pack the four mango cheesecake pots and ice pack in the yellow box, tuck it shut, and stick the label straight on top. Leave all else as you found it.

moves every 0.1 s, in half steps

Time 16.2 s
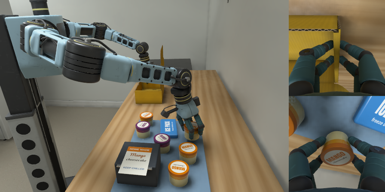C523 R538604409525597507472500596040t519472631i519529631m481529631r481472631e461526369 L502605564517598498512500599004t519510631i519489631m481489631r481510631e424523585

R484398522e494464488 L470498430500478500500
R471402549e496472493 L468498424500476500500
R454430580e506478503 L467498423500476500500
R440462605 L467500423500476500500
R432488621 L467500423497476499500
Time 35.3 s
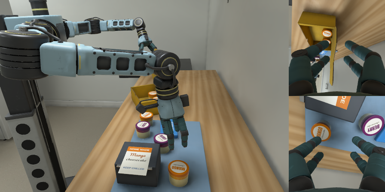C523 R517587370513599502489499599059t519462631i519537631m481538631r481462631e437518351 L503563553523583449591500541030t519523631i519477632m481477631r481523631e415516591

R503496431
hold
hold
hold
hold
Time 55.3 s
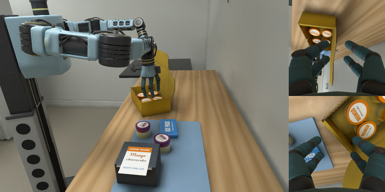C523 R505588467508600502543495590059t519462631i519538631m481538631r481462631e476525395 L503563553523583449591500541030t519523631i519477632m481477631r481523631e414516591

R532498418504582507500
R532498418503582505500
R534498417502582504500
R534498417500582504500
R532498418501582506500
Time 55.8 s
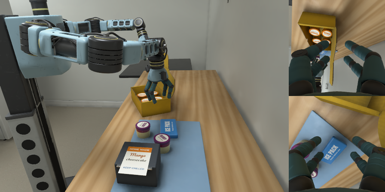C523 R512588449504600501589497546059t519462631i519538631m481538631r481462631e472526384 L503563553523583449591500541030t519523631i519477632m481477631r481523631e414516591

R532498418501582506500e483492468
R532498418500582504500
R530498424500576504500
R520498447499552503500
hold
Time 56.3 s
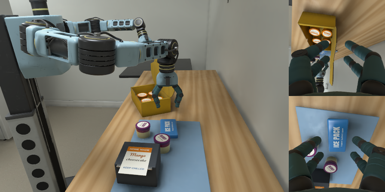C523 R519588434500600500600500493059t519462631i519538631m481538631r481462631e468525377 L503563553523583449591500541030t519523631i519477632m481477631r481523631e414516591

hold
hold
R498498501500500500500
hold
R498516492t499488500i500512500m500512500r500488500
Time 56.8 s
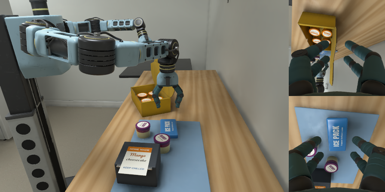C523 R519588433500600500600500492060t519462631i519538631m481538631r481462631e467525377 L503563553523583449591500541030t519523631i519477632m481477631r481523631e414516591

R498544483t499487500i500513500m500513500r500486500
R497572477
R495586478
R496586484
R496578493
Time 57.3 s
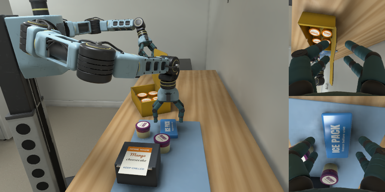C523 R519604429499600500600501492085t518450631i519550631m481550631r481449631e466530376 L503563553523583449591500541030t519523631i519477632m481477631r481523631e414516591

R496566497
R497556499e506514515
R497540499e504510512
R498520501
hold
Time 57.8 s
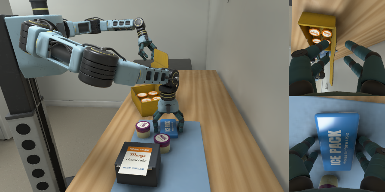C523 R518614430500600500600500492085t518450631i519550631m481550631r481449631e467533379 L503563553523583449591500541030t519523631i519477632m481477631r481523631e414516591

hold
hold
Rt500513500i500489500m500489500r500511500
Ri500488500
Rt500512500i500489500m500489500r500511500
Rt501500500i500495500m500495500r500511500
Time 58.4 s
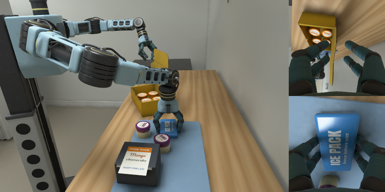C523 R518614430500600500600500492067t518459631i519542631m481542631r481459632e467533379 L503563553523583449591500541030t519523631i519477632m481477631r481523631e414516591

Rt500504500i500495500m500496500r500503500
Rt500511499i500485499m500486499r500511499
Rt500517498i500476497m500476497r500520497
Rt500517497i500474496m500475496r500522496
R497486499t500517498r500521497
R499464498
R499436498t500516498
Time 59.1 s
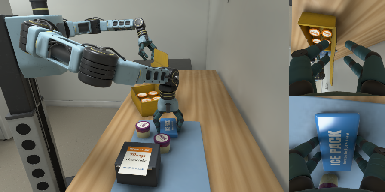C523 R518612429500600500600500492064t519461631i519541631m481541631r481461631e466533378 L503563553523583449591500541030t519523631i519477632m481477631r481523631e414516591

R498410501
R494396514500498500500
R487390540500494500500
R478412575500488500500e524476528
R468448609500484500500e538486557
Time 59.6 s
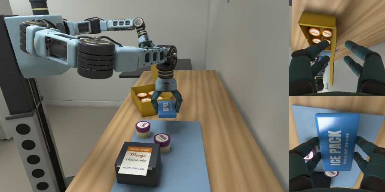C523 R517591435500600500600500495064t519461631i519541631m481541631r481461631e467526377 L503563553523583449591500541030t519523631i519477632m481477631r481523631e414516591

R461482633500480500500
R458498641500480500500
R459502643500480500500
R458502641500480500500
R457502639502480499500e527508612
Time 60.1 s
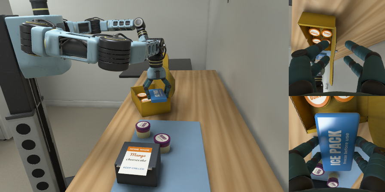C523 R509590466500600499599500510064t519461631i519541631m481541631r481461631e476528397 L503563553523583449591500541030t519523631i519477632m481477631r481523631e414516591

R457502639502478499500e519504619
R457502639502478499500e510504623
R457504639502480499500e499506629
R466504612502484499500
R479502565
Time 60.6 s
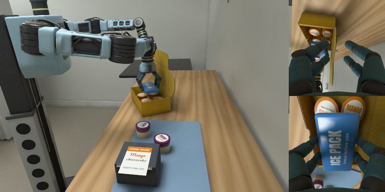C523 R500591497500600499597500526064t519461631i519541631m481541631r481461631e478529424 L503563553523583449591500541030t519523631i519477632m481477631r481523631e414516591

R491500522
hold
hold
hold
hold
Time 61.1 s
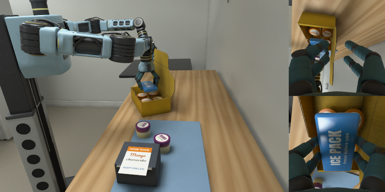C523 R499591500500600500596500527064t519461631i519541631m481541631r481461631e478529426 L503563553523583449591500541030t519523631i519477632m481477631r481523631e414516591

R499520498
R499542498
R499552498
R499548498
R498538496502498499500
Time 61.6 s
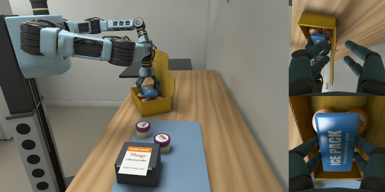C523 R499599500500600500596500527064t519461631i519541631m481541631r481461631e477533428 L503563553523583449591500541030t519523631i519477632m481477631r481523631e414516591

R498530496
R498516496
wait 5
R498498496
hold
hold
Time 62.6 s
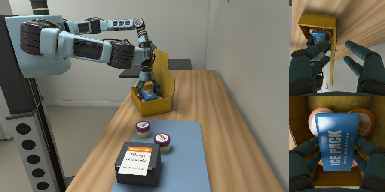C523 R499604500500600500596500528066t519460631i519542631m481542631r481460631e476535428 L503563553523583449591500541030t519523631i519477632m481477631r481523631e414516591

Rt500508499i500487499m500488499r500511499
Rt500501500i500501500m500501500r500501500
Rt500498500i500502500m500502500r500498500
Rt500496500i500504500m500504500r500496500
Rt500491500i500507500m500507500r500492500
hold
R498500496t500496500i500502500m500502500
hold
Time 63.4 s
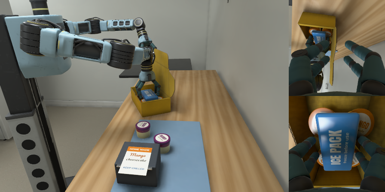C523 R499603500500600500596499528081t519452631i519549631m481549631r481452631e476535427 L503563553523583449591500541030t519523631i519477632m481477631r481523631e414516591

R498488496
R498468496
R496444493504500503500
R494426485509500504500e513468469
R493408470522500507500
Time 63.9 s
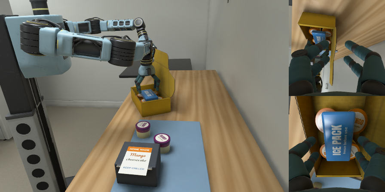C523 R498593499499600504596500528080t519452631i519548631m481548631r481452631e477532424 L503563553523583449591500541030t519523631i519477632m481477631r481523631e414516591

R492394450535500511500
R496388435548500514500
R503386422554500517500
R511390418558500517500
R524392416562500520500
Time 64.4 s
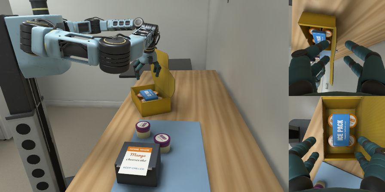C523 R499569485489591541596499528080t519452631i519548631m481548631r481452631e476529396 L503563553523583449591500541030t519523631i519477632m481477631r481523631e414516591

R536400416566500522500
R551408420570500522500e453512414
R567418429569500521500
R582424442566500518500
R597436466549500513500
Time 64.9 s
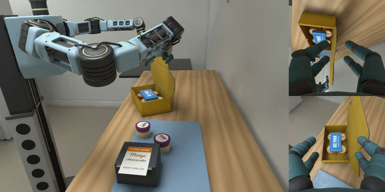C523 R510550471478561576596500528080t519452631i519548631m481548631r481452631e467531378 L503563553523583449591500541030t519523631i519477632m481477631r481523631e414516591

R611446497529500508500
R593462515
R556478516
hold
hold
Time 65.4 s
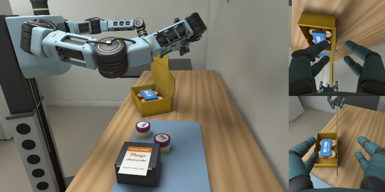C523 R527542472475550583596500528080t519452631i519548631m481548631r481452631e474530390 L503563553523583449591500541030t519523631i519477632m481477631r481523631e414516591

hold
hold
hold
hold
R499502503
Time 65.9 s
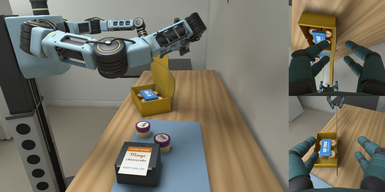C523 R527542472476550583596500528080t519452631i519548631m481548631r481452631e474530390 L503563553523583449591500541030t519523631i519477632m481477631r481523631e414516591

hold
hold
hold
R491510518t500507501i500495500m500495500r500505500
R487520536t500513501i500489500m500488500r500511500
R483528549t500512500i500489500r500512500
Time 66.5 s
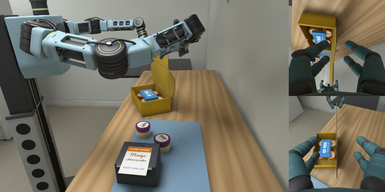C523 R527543474476550583596500528075t519456631i519546631m481546631r481454631e474531392 L503563553523583449591500541030t519523631i519477632m481477631r481523631e414516591

R482530552t500511500i500489500m500489500r500511500e503510519
R481530550t500512500i500488500m500488500r500512500
R483530549t500512500i500488500m500488500r500512500
R483530549t500506500i500488500m500488500r500512500
R482528548t500506500i500494500m500494500r500506500
